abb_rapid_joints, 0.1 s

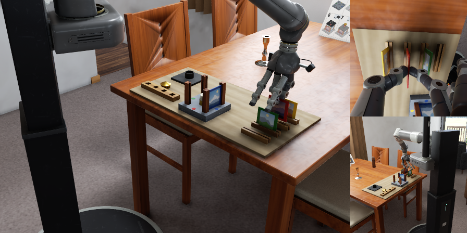R joints -21 82 -53 72 44 71 97, 689 -108 122, -8 -3 -100, -92 -39 8, 0, tips 0 -12 175, 30 111 168, 0 8 178, -30 113 166. Torso joints 937. Base. Camera -96 -1181 765, 30 82 -49, 94 -35 -1
MoveAbsJ [-20.8,82.4,-53.5,72.2,44.3,71.1,96.7], vmax, fine, tool0;
g_MoveTo 0.0;
Set_thumb [0.0,-12.3,175.3];
Set_index [30.3,111.2,167.8];
Set_middle [0.0,8.3,177.9];
Set_ring [-30.3,113.2,166.3];
Set_torso [937.4];
Set_base [0.0,0.0,0.0];

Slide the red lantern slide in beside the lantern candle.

MoveAbsJ [-24.1,77.0,-54.4,78.7,42.2,72.0,95.4], vmax, fine, tool0;
Set_thumb [0.0,-2.3,170.8];
Set_index [30.3,105.0,172.3];
Set_middle [0.0,-9.4,169.1];
Set_ring [-30.3,105.3,171.2];
Set_base [-0.1,0.0,0.0];
